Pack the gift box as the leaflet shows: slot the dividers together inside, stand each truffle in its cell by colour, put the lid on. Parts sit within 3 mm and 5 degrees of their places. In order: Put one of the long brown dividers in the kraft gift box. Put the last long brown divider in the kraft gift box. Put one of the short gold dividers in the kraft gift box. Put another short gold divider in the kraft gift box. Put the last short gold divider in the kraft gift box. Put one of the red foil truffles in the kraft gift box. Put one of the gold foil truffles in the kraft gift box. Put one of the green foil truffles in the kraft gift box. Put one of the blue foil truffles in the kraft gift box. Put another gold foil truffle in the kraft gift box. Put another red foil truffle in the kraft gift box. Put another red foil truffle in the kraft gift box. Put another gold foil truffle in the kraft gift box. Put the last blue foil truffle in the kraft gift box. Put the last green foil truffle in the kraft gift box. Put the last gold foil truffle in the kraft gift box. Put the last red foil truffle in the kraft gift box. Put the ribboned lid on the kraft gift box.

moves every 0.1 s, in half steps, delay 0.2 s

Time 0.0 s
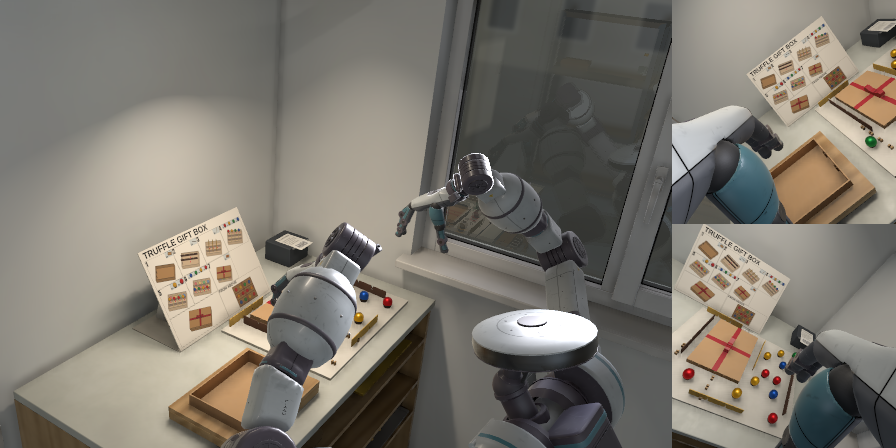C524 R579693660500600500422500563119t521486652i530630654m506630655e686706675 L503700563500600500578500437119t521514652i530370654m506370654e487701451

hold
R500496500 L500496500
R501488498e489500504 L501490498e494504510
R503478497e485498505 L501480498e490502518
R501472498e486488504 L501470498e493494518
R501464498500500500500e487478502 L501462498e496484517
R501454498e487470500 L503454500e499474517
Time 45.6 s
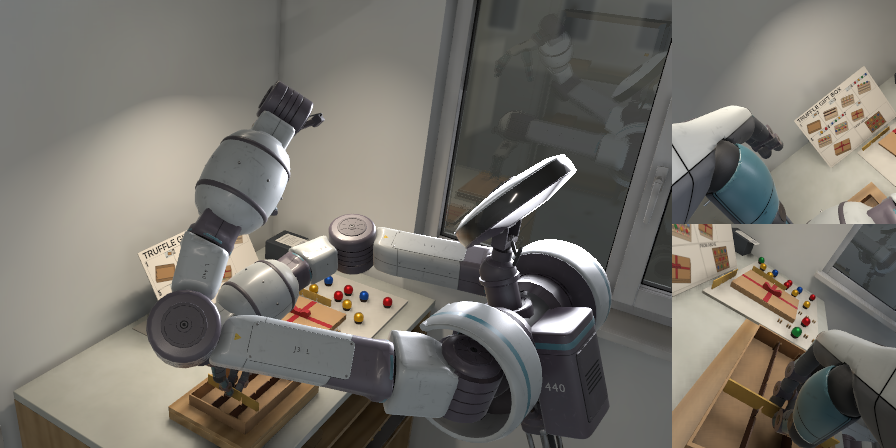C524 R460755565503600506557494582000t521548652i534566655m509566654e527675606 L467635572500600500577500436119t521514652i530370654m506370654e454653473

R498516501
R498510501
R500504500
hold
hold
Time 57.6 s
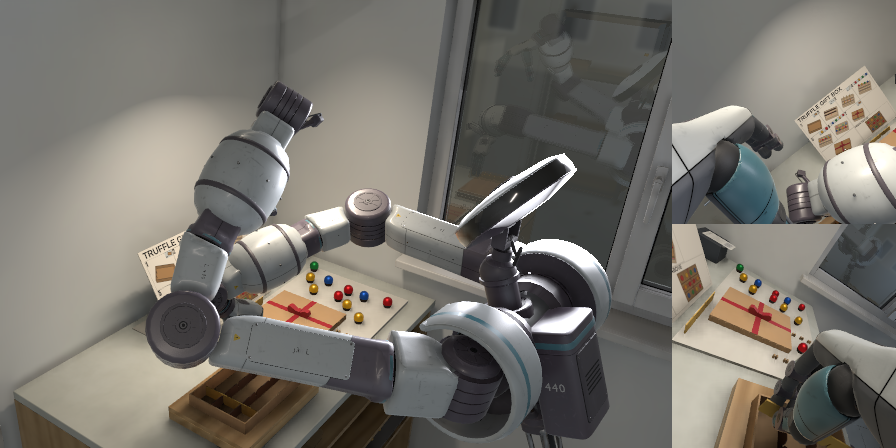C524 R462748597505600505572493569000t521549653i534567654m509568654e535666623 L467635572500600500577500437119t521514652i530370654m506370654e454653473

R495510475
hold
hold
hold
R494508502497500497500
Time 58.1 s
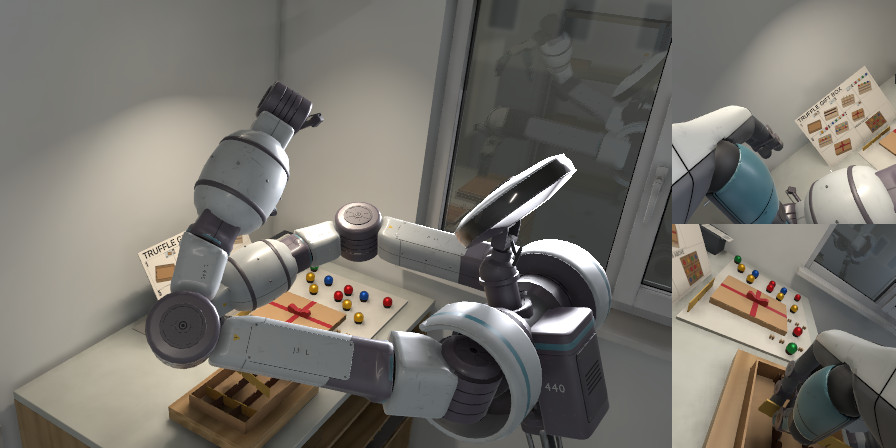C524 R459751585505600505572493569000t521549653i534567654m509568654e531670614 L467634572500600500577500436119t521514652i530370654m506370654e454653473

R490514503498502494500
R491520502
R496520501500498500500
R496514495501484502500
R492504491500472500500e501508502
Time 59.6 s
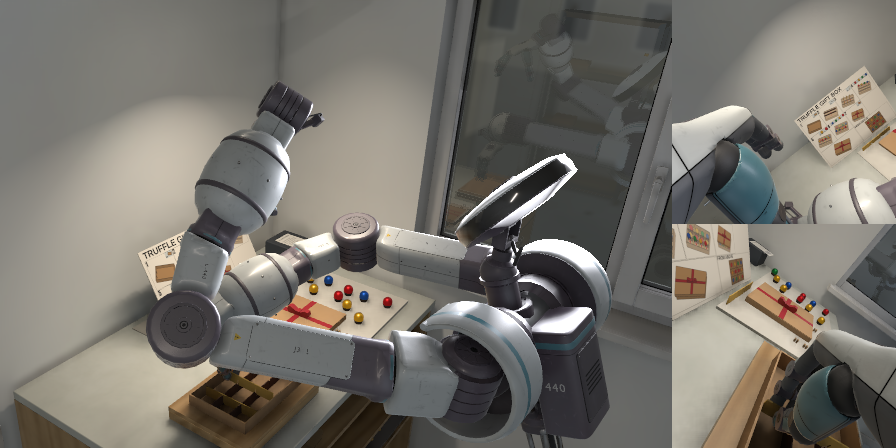C524 R456758583506600506554492584000t521549653i534567655m509567654e530677612 L467635572500600500577500436119t521514652i530370654m506370654e454653473

R501504502498500501500e504510507
R501510502496498501500e503520510
R501516502e505524509
R500518500e503524503
R500520500e502520499
R500520500
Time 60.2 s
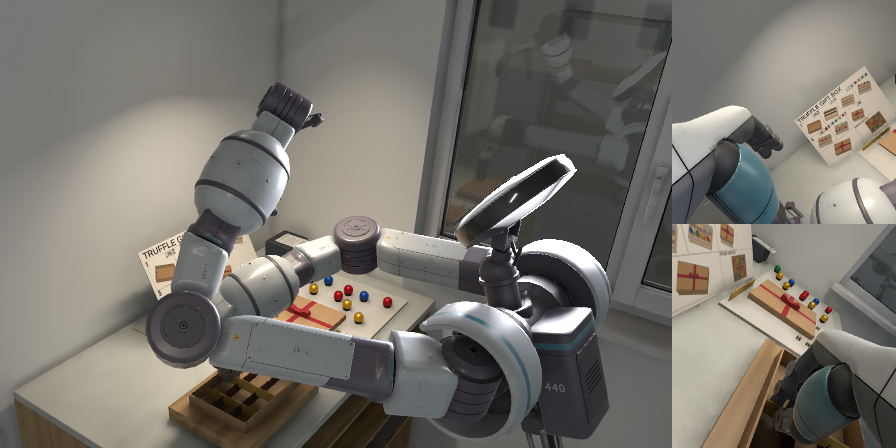C524 R456760584505600504553494584000t521549653i534567655m509567654e531680614 L467635572500600500577500436119t521514652i530370654m506370654e454653473

R499512498
hold
R500504500
hold
R500500500
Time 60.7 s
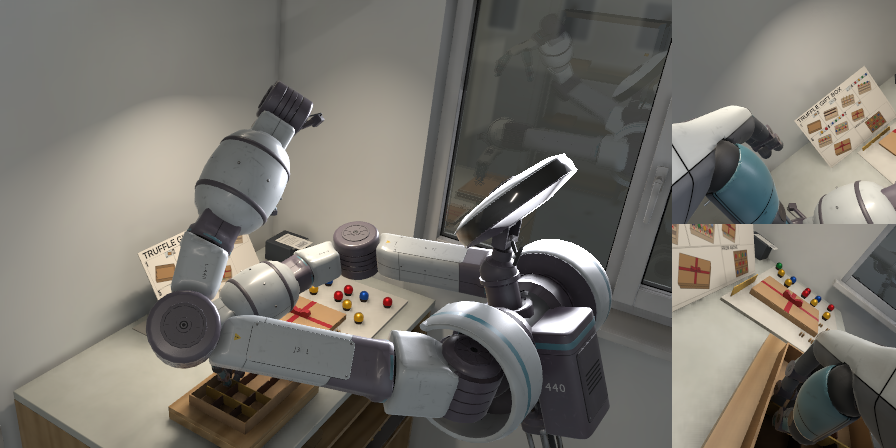C524 R456763584505600504553494584000t521549653i534567654m509567654e531683614 L467634572500600500577500436119t521514652i530370654m506370654e454653473

hold
Ri499496499m499495497
hold
Rt502509497i499497499
R500502500t501504499i500498499m500498499
Rt500499500i500500499m501500500
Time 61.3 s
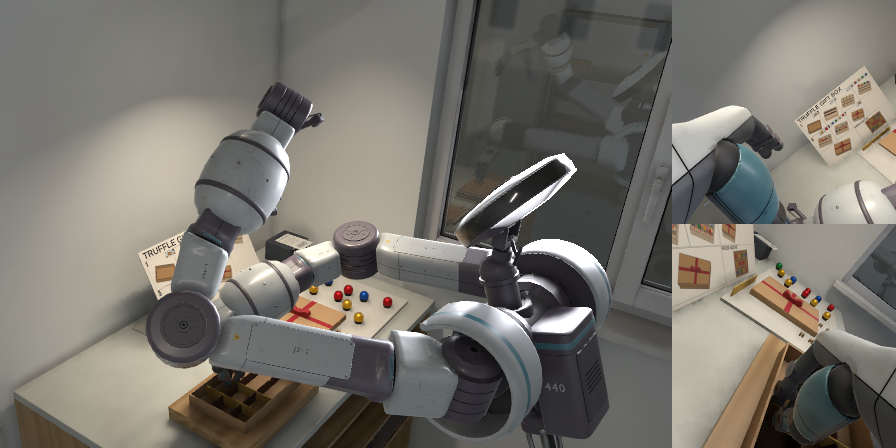C524 R456763584505600504553494584000t521549653i534567655m509567654e531683614 L467634572500600500577500436119t521514652i530370654m506370654e454653473

Ri500501500m500501500
Rt500499500m500501500
R500502500t500499500i500501500m500501500
Rt500498500i500502500m500503500
Rt500496500i500504500m500504500
Rt500497500m500503500
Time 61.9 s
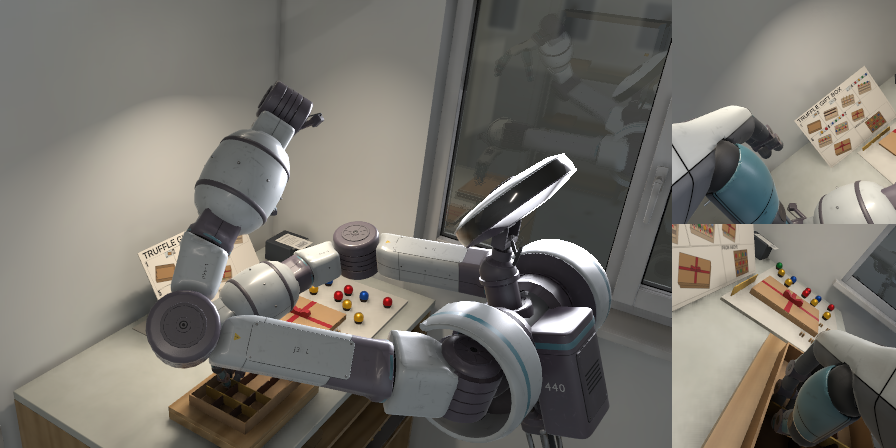C524 R456763584505600504553494584002t521547653i534569655m509569654e531683614 L467635572500600500577500436119t521514652i530370654m506370654e454653473

hold
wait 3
R500498500
hold
R500496500
R500494500
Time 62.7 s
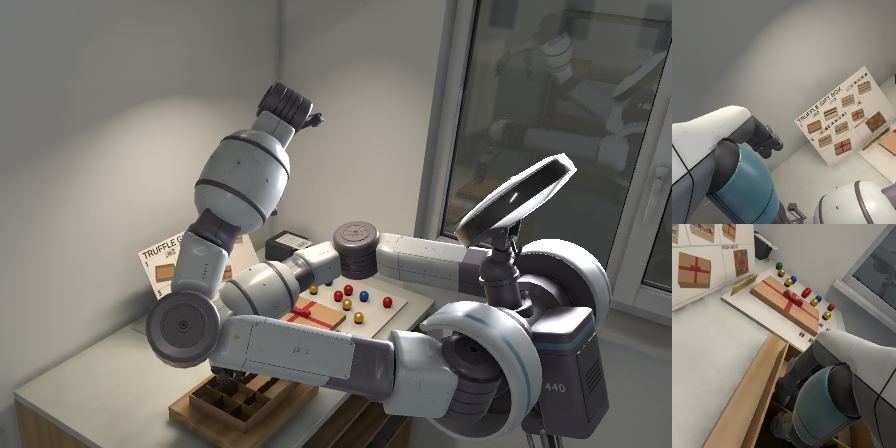C524 R456763584505600504553494584008t521544653i534572655m509572654e531683614 L467635572500600500577500436119t521514652i530370654m506370654e454653473

R500482500
R500468500
R500444503501498502500e499450506
R499426508501496502500e501426507
R498430523503484500500e511432520
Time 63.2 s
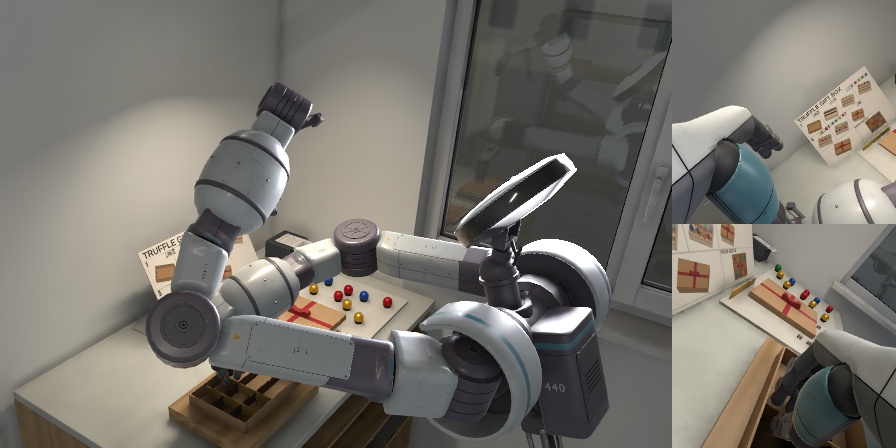C524 R456759584505600504553494584008t521544653i534572655m509572654e531681614 L467635572500600500577500436119t521514652i530370654m506370654e454653473

R497454541504472499500e520472538
R496482555504466499500e529502551
R494498559504464502500e529512554
R494504559505462503500e530500553
R496506555505462503500
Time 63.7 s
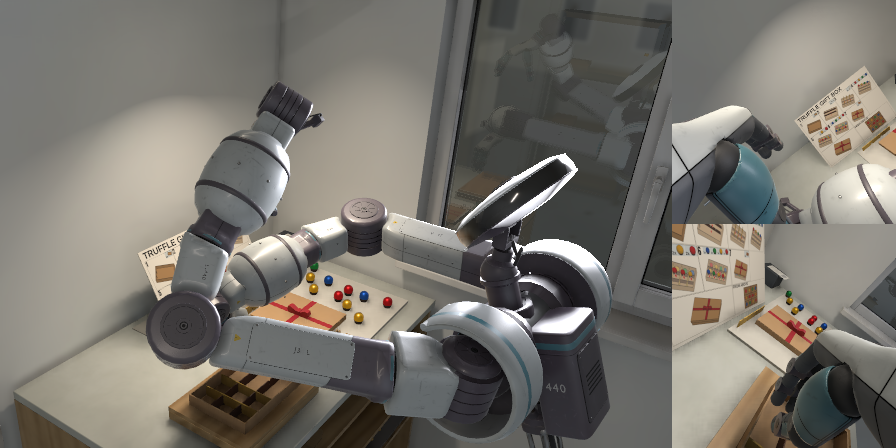C524 R456746591504600508538491592008t521544653i534572655m509572654e535670621 L467635572500600500577500436119t521514652i530370654m506370654e454653473

R496502555505462503500
R496502555505462503500
R496506558505462503500
R496506558505462503500
R496506558505462503500
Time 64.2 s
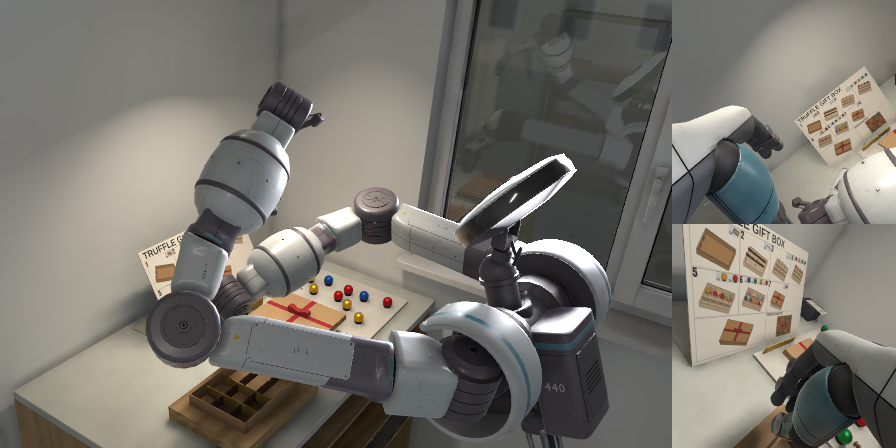C524 R454746606498599513505487599008t521544653i534572655m509573654e543666635 L467634572500600500577500436119t521514652i530370654m506370654e454653473

R497506559505462503500
R496504558504462502500
R496504558503462503500
R496506558504462505500
R497506559504462505500
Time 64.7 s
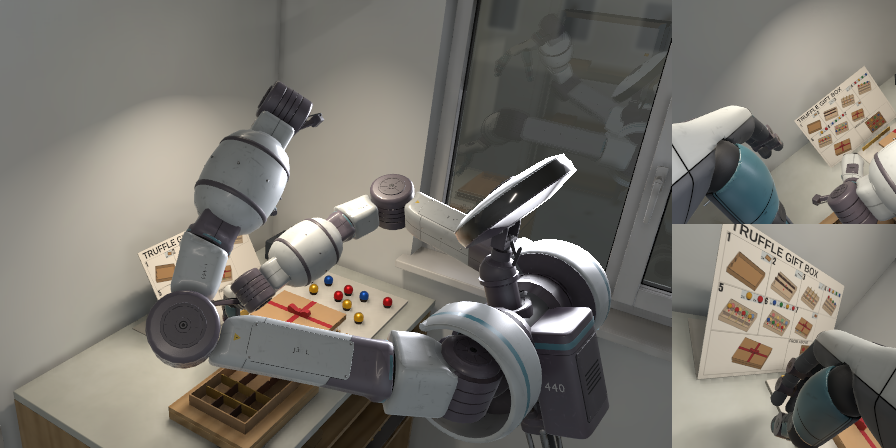C524 R453748621492598517471482594008t521544653i534572655m509573654e555661647 L467635572500600500577500436119t521514652i530370654m506370654e454653473

R497504559504462505500
R495504561504462505500
R496506558505462503500
R497506559504462502500
R495508563503462503500
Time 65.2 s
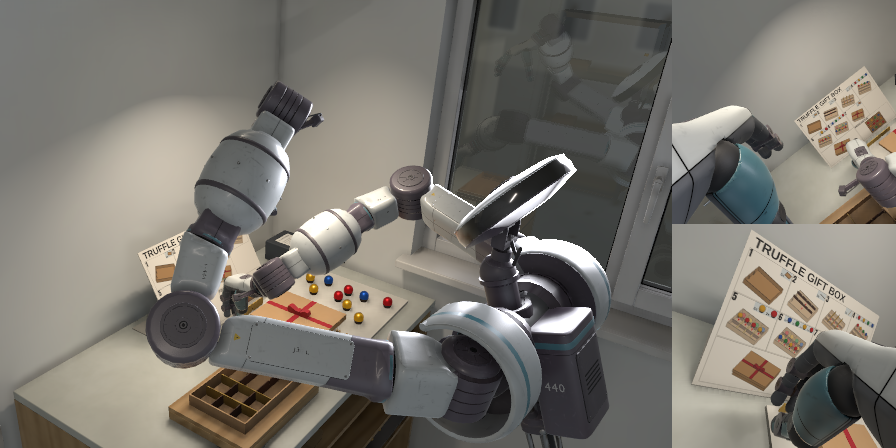C524 R451749637484597517441477578008t521544653i534572655m509573654e569659659 L467635572500600500577500436119t521514652i530370654m506370654e454653473

R494514569504464505500
R494528575503470503500
R494540578500478503500
R493542568500488503500
R494534546
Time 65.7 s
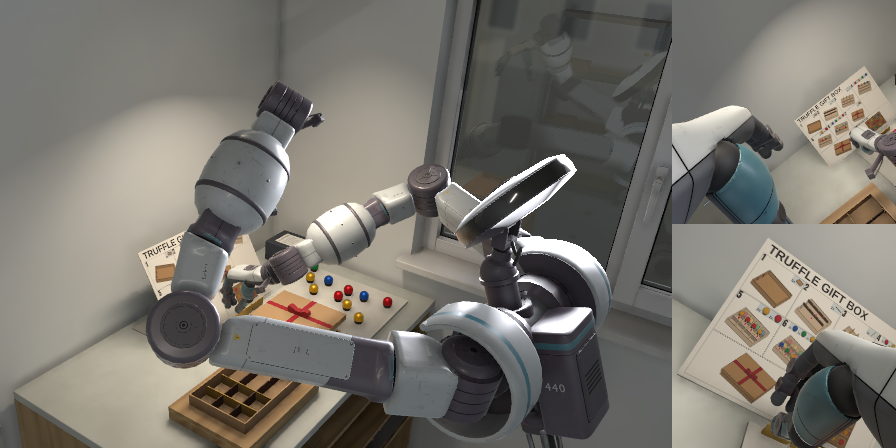C524 R450752653478596516420473554008t521544653i534572655m509573654e582660667 L467634572500600500577500436119t521514652i530370654m506370654e454653473

R495518522
R499508506498500501500
hold
hold
R503512500501500502500
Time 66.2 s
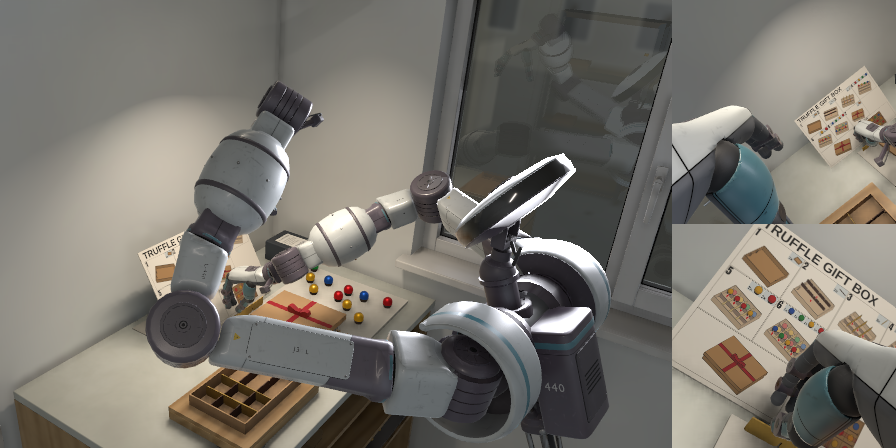C524 R449759663477596514417473549008t521544653i534572655m509573654e585665669 L467635572500600500577500436119t521514652i530370654m506370654e454653473

R504524502e497512500
R503534500
R500532500
R502530499502500499500
R500522500
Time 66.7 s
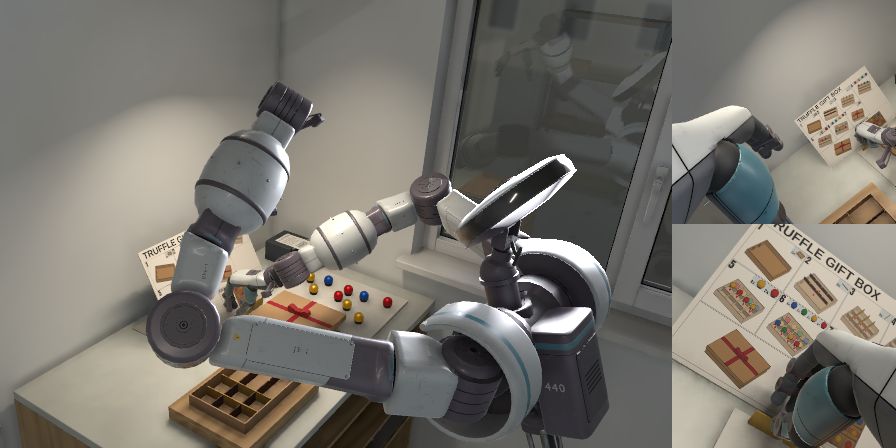C524 R449763663476596514418472549008t521544653i534572655m509573654e584667669 L467635572500600500577500436119t521514652i530370654m506370654e454653473

R500512500
hold
hold
Rt500502500i500498500m500498500
Rt500506500i500495500m500495500
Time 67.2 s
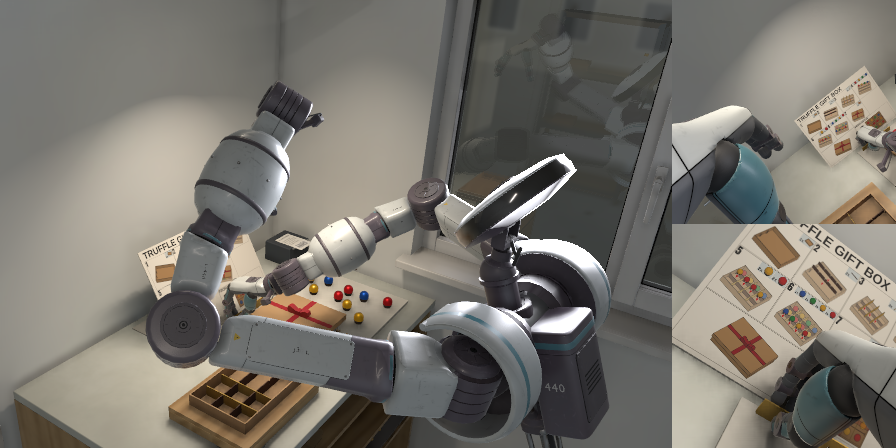C524 R449768663476596515417472549008t521544653i534572655m509573654e583671669 L467634572500600500577500436119t521514652i530370654m506370654e454653473

Ri500495500
Rt500505500i500494500m500495500
Rt501502499i500499499m499499499
Rt501506497i499497498m499498498
R500502500t502511496i498496498m499496498
Rt501511496
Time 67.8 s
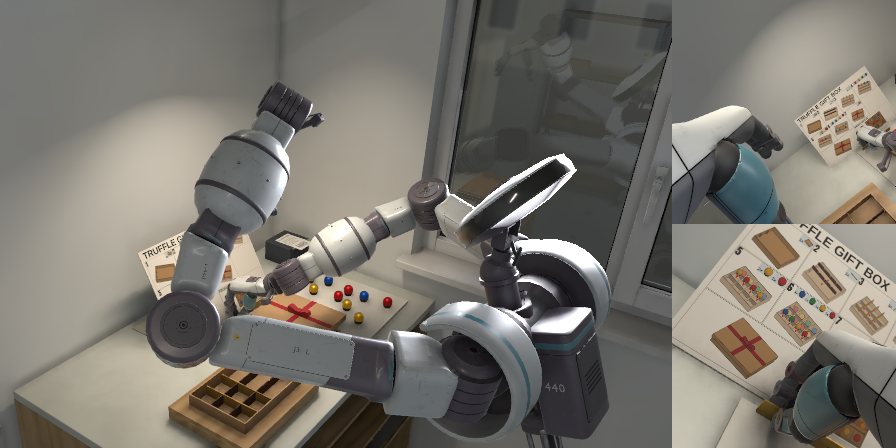C524 R449768663476596515417472549000t521548654i534567655m509568655e583671669 L467634572500600500577500436119t521514652i530370654m506370654e454653473

Rm500496498
R500496500i499495498m500496498
R500478500
R500456497500502500500
R502434490498508501500
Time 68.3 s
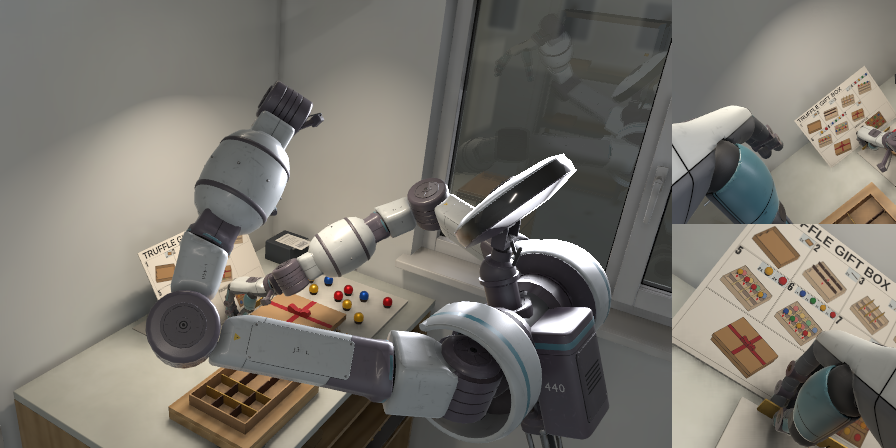C524 R449768663476596515417472549000t521549652i533567654m509567654e583671669 L467635572500600500577500436119t521514652i530370654m506370654e454653473

R505426481497516500500e499452496
R506442472496526498500e481460487
R507468464496534498500
R509492457497538497500
R507494458497538497500
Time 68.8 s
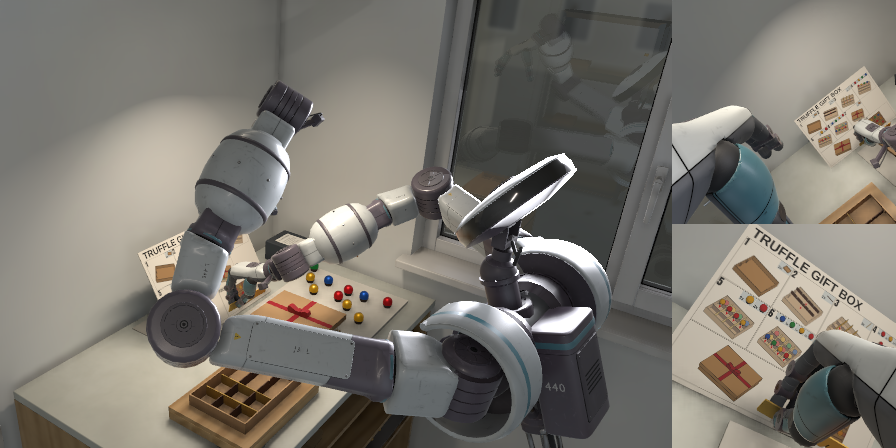C524 R450753660477596516424472558000t521549652i533567654m509568654e584661668 L467634572500600500577500436119t521514652i530370654m506370654e454653473

R507496458496538498500
R509496457496540498500
R509496457497540497500
R509496457497540497500
R509498457496538498500
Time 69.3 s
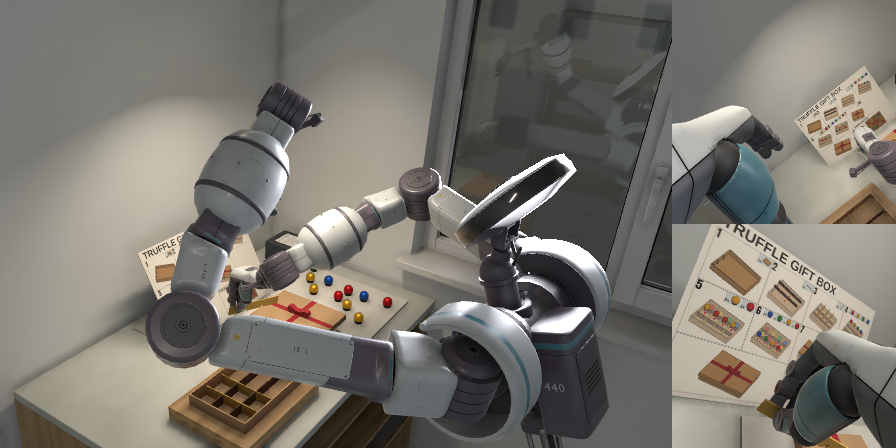C524 R453751650483597518447476582000t521549652i533567654m509567654e573662662 L467635572500600500577500436119t521514652i530370654m506370654e454653473

R509498457496538498500
R510498458496540495500
R508496460496540495500
R507496458497538497500
R509498457496538498500
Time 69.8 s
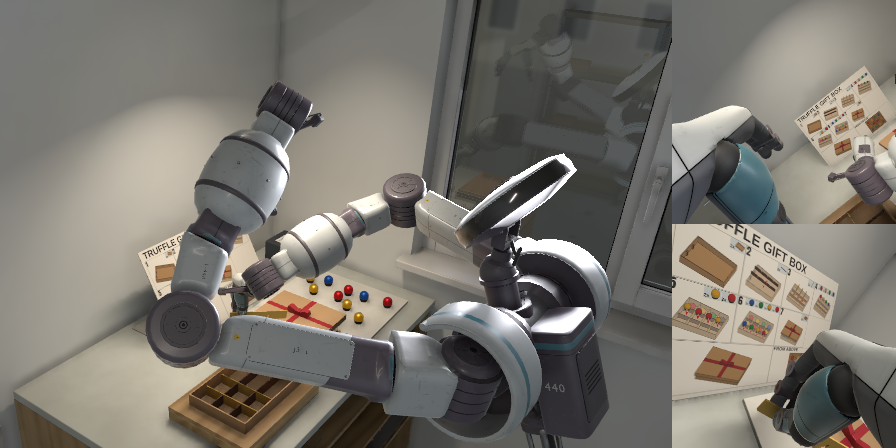C524 R456749639491598519478480596000t521549652i533567654m509568654e562664654 L467635572500600500577500436119t521514652i530370654m506370654e454653473

R509498457496540498500
R508496460496540498500e459512459
R507496458495538497500e459498456
R508498460495538497500e459488453
R508496460497540497500e464482452
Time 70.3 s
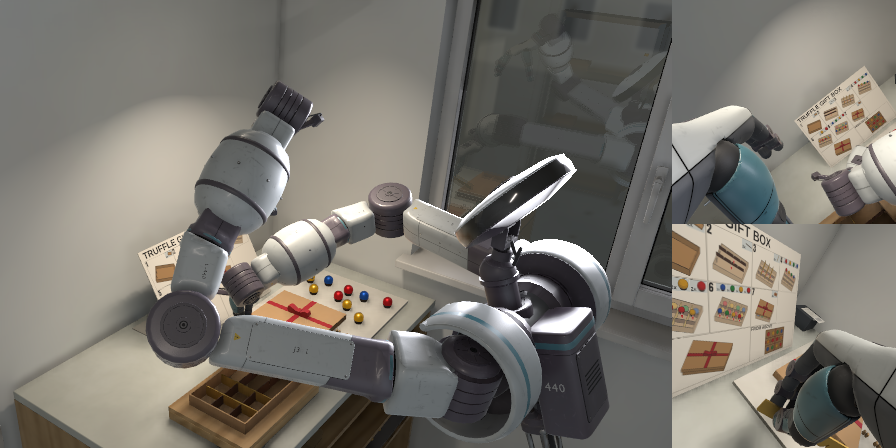C524 R458748628497599516512484598000t521549652i533567654m509567654e552667645 L467635572500600500577500436119t521514652i530370654m506370654e454653473

R508496460497540497500e466480453
R510496458496538498500e469478456
R510496458495538497500e470482457
R510496458495540497500e471492459
R509498454496538498500e476514468
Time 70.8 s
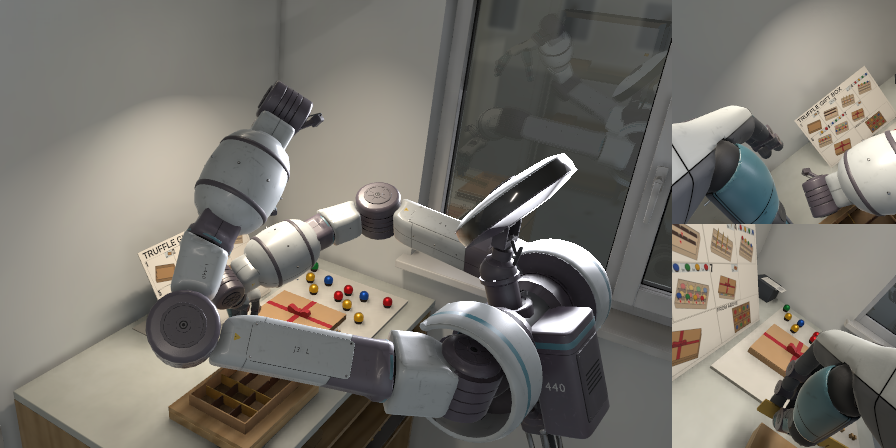C524 R461747617503599512544487589000t521549652i533567654m509567654e543663634 L467635572500600500577500436119t521514652i530370654m506370654e454653473

R512506441496534498500
R518518431496526498500
R515518439497516500500e484516477
R511514457
R505508478
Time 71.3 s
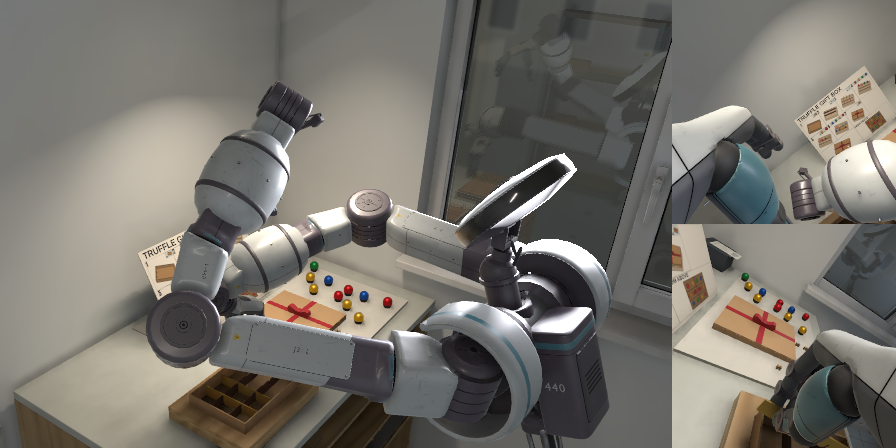C524 R464748603507599507569490571000t521549652i533567654m509568654e537666626 L467635572500600500577500436119t521514652i530370654m506370654e454653473

Rt500510497i500496499m499495498
hold
hold
R500506500
R499514498
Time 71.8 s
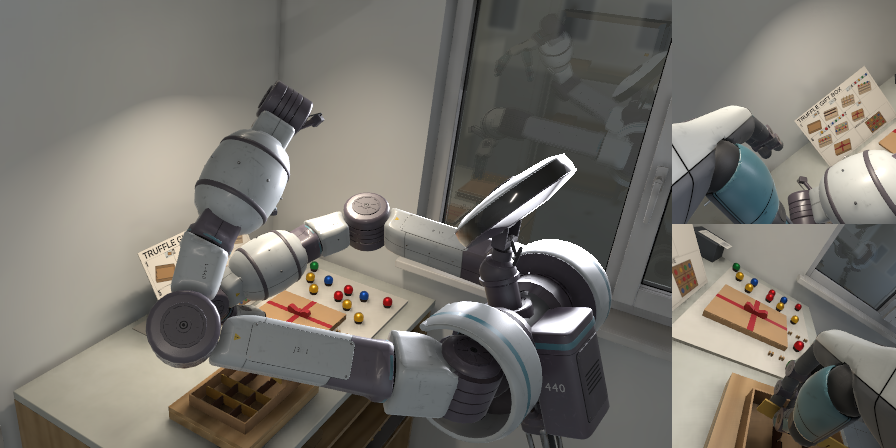C524 R465750597507600506571490570000t521549653i534567654m509567654e536667624 L467634572500600500577500436119t521514652i530370654m506370654e454653473

R500518497
R499518498502496499500e499518498
R496512495502484499500e501518502
R492506491500472500500e504512505
R491500486501468502500e505510506
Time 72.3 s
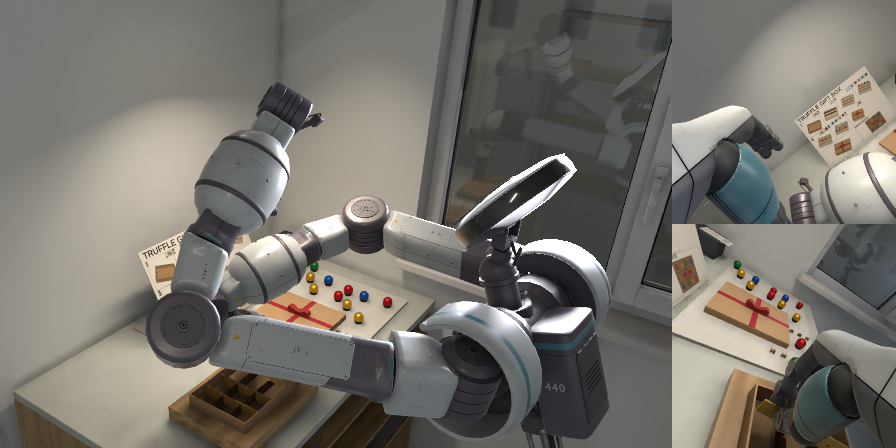C524 R465753597508599507571490570000t521549653i534567655m509567654e535670623 L467634572500600500577500436119t521514652i530370654m506370654e454653473

R494502487501470502500e504514507
R496504493500482500500e502512506
R497506500
R498512501
R499518498e503516500
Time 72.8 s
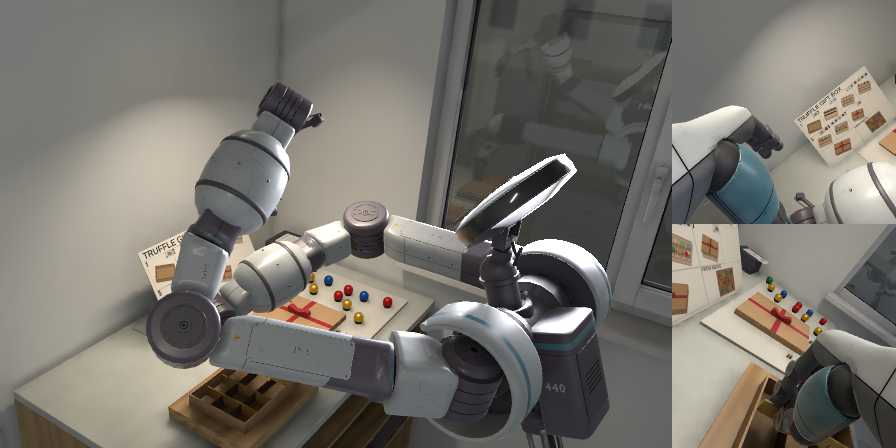C524 R464754595506599509552489585000t521549653i534567655m509567654e536673624 L467635572500600500577500436119t521514652i530370654m506370654e454653473

R500512500e500516500
R500506500
R500502500
hold
R500500500500498503500
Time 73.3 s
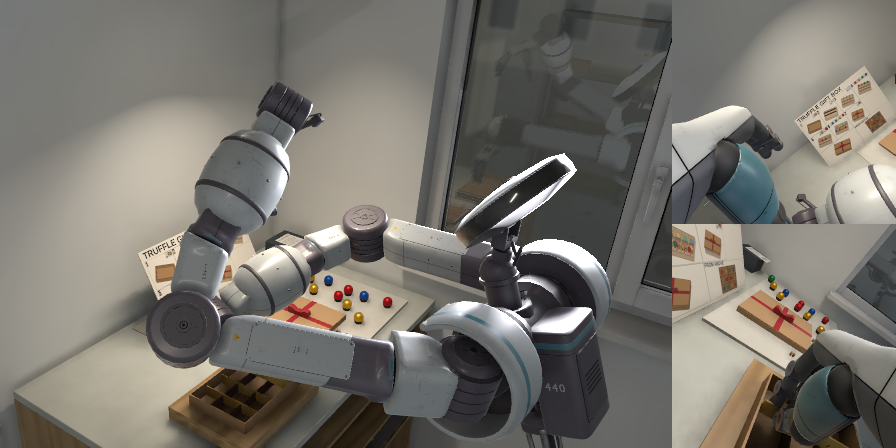C524 R464757595506599509552489585000t520549653i534567655m509567654e536676624 L467635572500600500577500436119t521514652i530370654m506370654e454653473

R500504500
R500508500501498504500e506516508
R500516500e505524506
R498520501e507524505
R498522501e502518499
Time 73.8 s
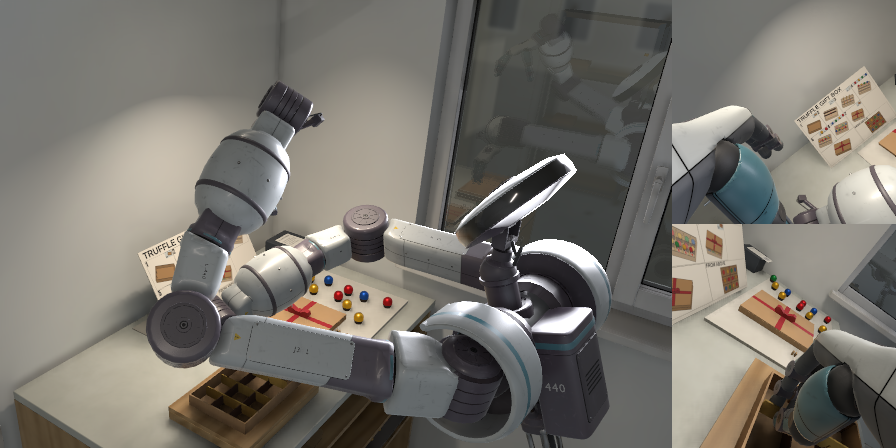C524 R464758595504600509552490585000t520549653i534567655m509567654e537677625 L467634572500600500577500436119t521514652i530370654m506370654e454653473

R498520501
R500516500
hold
R500500500498500501500
hold
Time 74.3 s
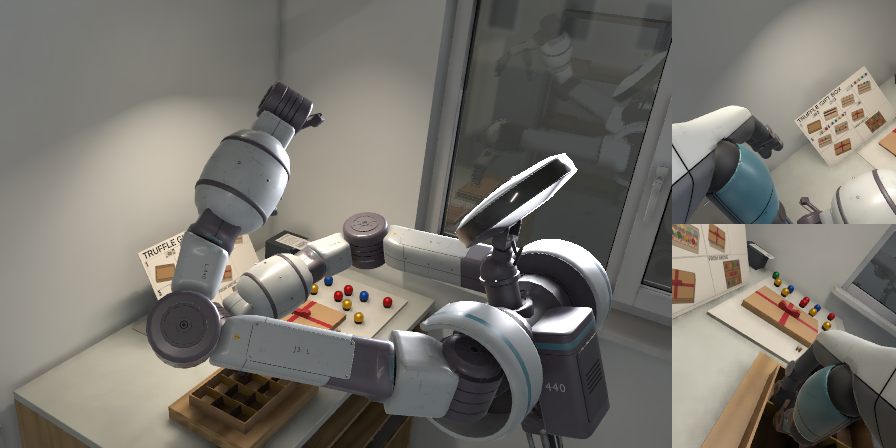C524 R464762595504600509551490585000t520549653i534567655m509567654e537681625 L467635572500600500577500436119t521514652i530370654m506370654e454653473

hold
Rt501507498m500497499
Rt500502499i500499499m500499499
Rt500499500i500501500m500501500
hold
Rt500499500i500501500m500501500
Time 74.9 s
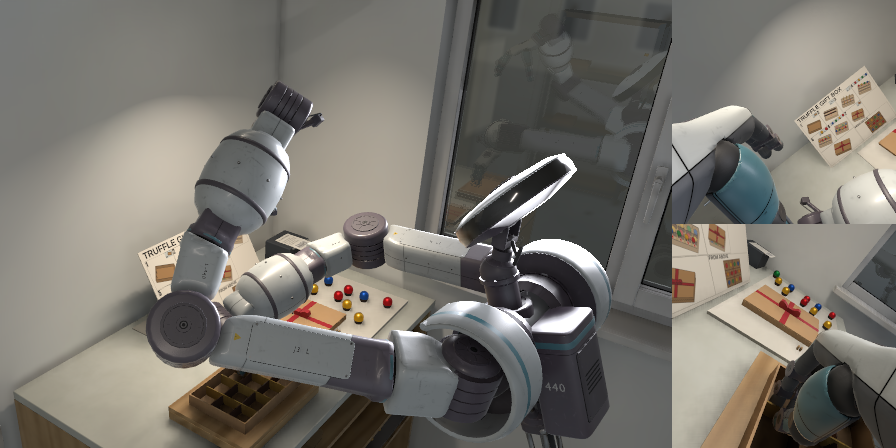C524 R464762595503600508551491585000t520549653i534567654m509568654e537681626 L467634572500600500577500436119t521514652i530370654m506370654e454653473

Ri500501500m500501500
Rt500497500i500503500m500503500
Rt500494500i500507500m500506500
Rt501494500
hold
hold
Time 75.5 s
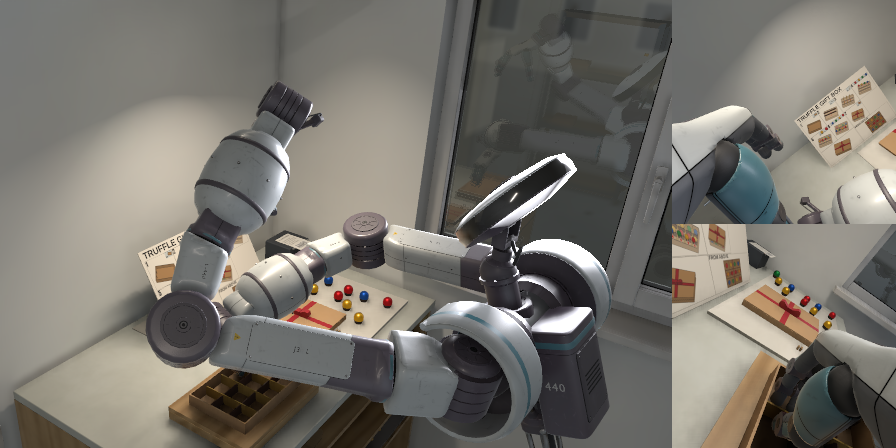C524 R463762595503600508551491585009t520544653i534573654m509573654e537681626 L467635572500600500577500436119t521514652i530370654m506370654e454653473

hold
Rm500501500
R500498500
hold
R498498501
R500498500
R500496500
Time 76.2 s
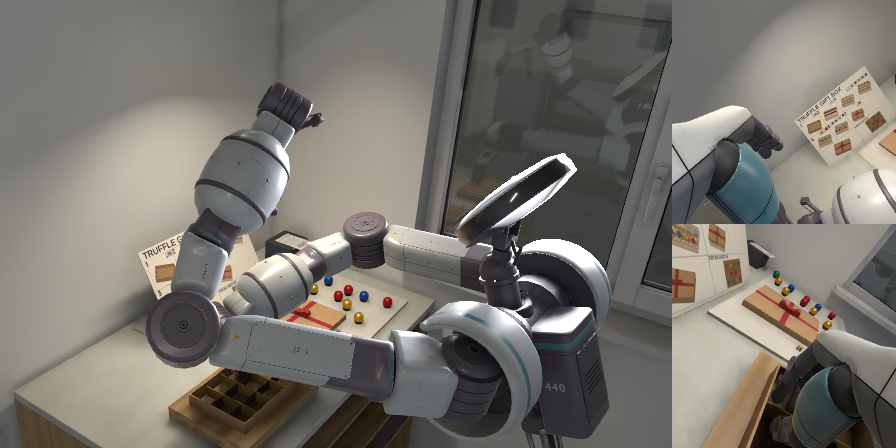C524 R463762595503600508551491585015t521541653i534575654m509576654e537681626 L467635572500600500577500436119t521514652i530370654m506370654e454653473

R500492500
R500480500
R501464502e500468503
R510446510e504448512
R520440518e511428520
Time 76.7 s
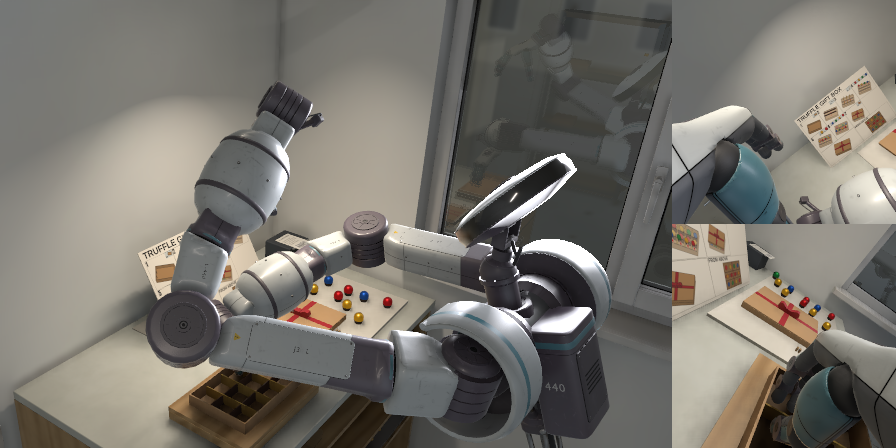C524 R463760595503600508551491585015t521541653i534576654m509576654e537680626 L467635572500600500577500436119t521514652i530370654m506370654e454653473

R528458521e515430521
R528482521e514444517
R518498516e510466510
Re501490502
hold
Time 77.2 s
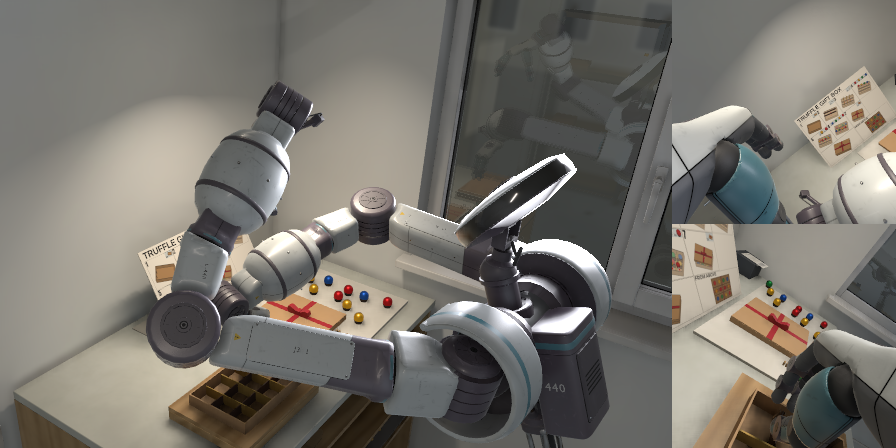C524 R468749599502600509551491585015t521541653i534576654m509576654e540664630 L467634572500600500577500436119t521514652i530370654m506370654e454653473

hold
hold
Rt500494502i499508502m500496497
Rt500478504i498526504m498483483
Rt500462502i492542501m499479462
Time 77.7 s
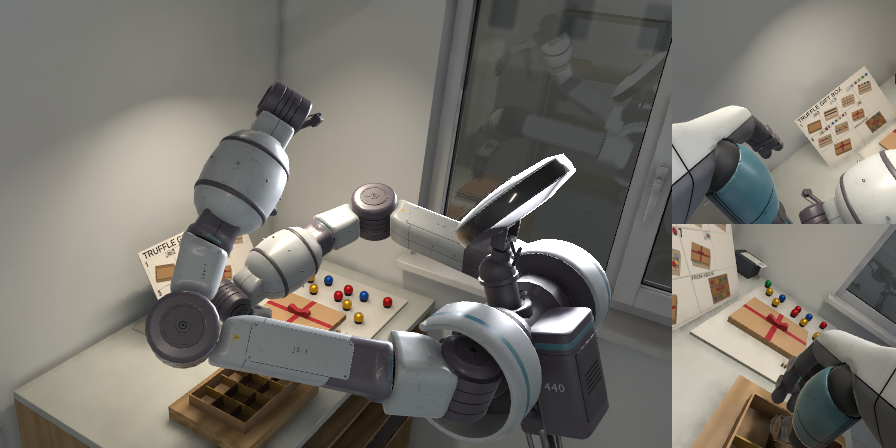C524 R469749599503600508551491585015t521541653i534576654m509576654e541663631 L467634572500600500577500436119t521514652i530370654m506370654e454653473

R500500500t501458498i490539497m500486451
Rt501466496i492528495m501496461
Rt500480496i494514496m501500479
Ri497506498m501499491
Rt500497499
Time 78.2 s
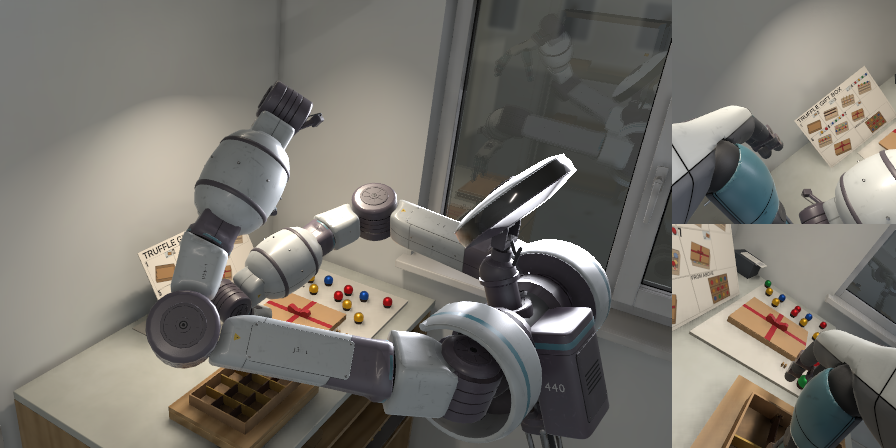C524 R469749599503600508551491585073t522495654i524623655m508555602e541663631 L467635572500600500577500436119t521514652i530370654m506370654e454653473

Rm500500498
Rt500503501i500499500
R507500505500496500500t500508501i500496501e504482502
R516502513500488500500t500511501i500493501e508464506
R529502523500480500500t500512500i500494500e523452522
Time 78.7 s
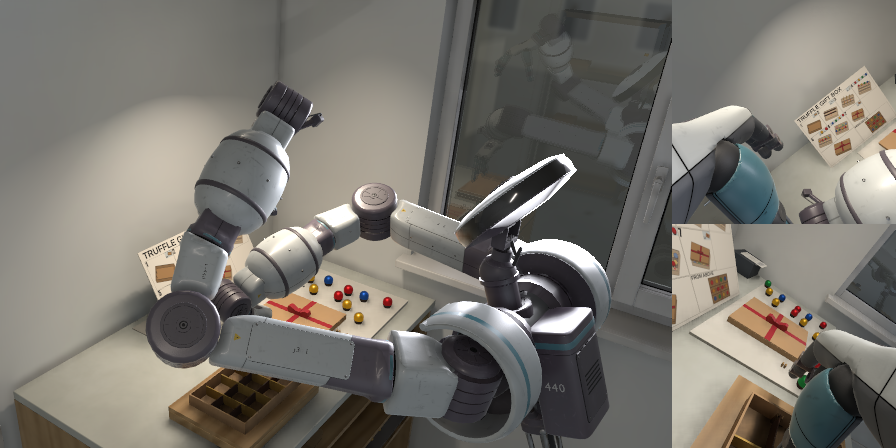C524 R469750599503600508551491585082t521488652i522626654m509554593e541663631 L467635572500600500577500436119t521514652i530370654m506370654e454653473

R541506531499472498500t500511500i500494499
R546500540497466500500t500511500i500494498
R551506541497464500500t500511500i500493499
R551504541497464500500t500511500i500492500
R551504541499462498500t500511500i500490500
